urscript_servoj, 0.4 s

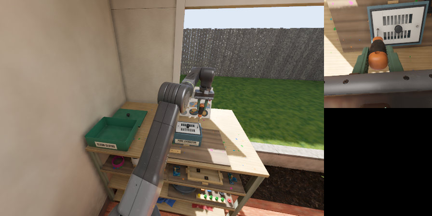R joints 51 56 27 0 98 163, 444 -582 1146, 0 0 -100, 56 83 0, 31. Torso joints 512. Camera -87 -42 1576, 77 -36 -52, -43 -90 0
servoj([0.8941, 0.9761, 0.4635, 0.0039, 1.7025, 2.8485])
rq_move(183)
set_torso([0.512])

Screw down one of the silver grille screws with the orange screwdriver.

servoj([0.8969, 0.9798, 0.4439, 0.0057, 1.7177, 2.1107])
rq_move(206)
